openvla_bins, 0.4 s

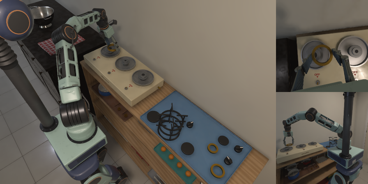R -188 -340 1377, 18 47 86, 77 48 -42, 81. Base. Camera 980, 1 -65 -76

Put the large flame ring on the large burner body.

109 115 143 128 127 128 133 128 128 128
